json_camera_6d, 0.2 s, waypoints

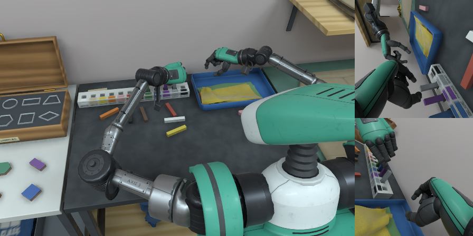R 140 -197 1156, -42 44 79, -77 -64 -5, 17, tips 15 24 124, 15 69 126, 6 43 74, -10 40 66, -21 39 59. L -11 -154 1106, -11 -10 99, -98 16 -9, 14, tips 15 -26 124, 15 -67 126, 6 -43 74, -10 -40 66, -22 -39 59. Base. Camera 1593, 1 -70 -72
{"right": {"position": [0.140, -0.197, 1.156], "rotation": [-0.488, 0.628, -0.606, -0.766, -0.641, -0.048], "gripper": 0.017, "thumb": [0.015, 0.024, 0.124], "index": [0.015, 0.069, 0.126], "middle": [0.006, 0.043, 0.074], "ring": [-0.010, 0.040, 0.066], "little": [-0.021, 0.039, 0.059]}, "left": {"position": [-0.011, -0.154, 1.106], "rotation": [0.150, 0.981, 0.121, -0.982, 0.162, -0.095], "gripper": 0.014, "thumb": [0.015, -0.026, 0.124], "index": [0.015, -0.067, 0.126], "middle": [0.006, -0.043, 0.074], "ring": [-0.010, -0.040, 0.066], "little": [-0.022, -0.039, 0.059]}, "base": [0.000, 0.000, 0.000]}

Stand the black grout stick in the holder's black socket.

{"right": {"position": [0.140, -0.197, 1.157], "rotation": [-0.488, 0.628, -0.606, -0.766, -0.641, -0.048], "gripper": 0.017, "thumb": [0.015, 0.025, 0.124], "index": [0.015, 0.069, 0.126], "middle": [0.006, 0.043, 0.075], "ring": [-0.009, 0.040, 0.066], "little": [-0.021, 0.039, 0.059]}, "left": {"position": [-0.016, -0.150, 1.101], "rotation": [0.245, 0.963, 0.116, -0.960, 0.257, -0.107], "gripper": 0.014, "thumb": [0.015, -0.026, 0.124], "index": [0.015, -0.067, 0.126], "middle": [0.006, -0.043, 0.075], "ring": [-0.010, -0.040, 0.065], "little": [-0.021, -0.039, 0.058]}, "base": [0.000, 0.000, 0.000]}
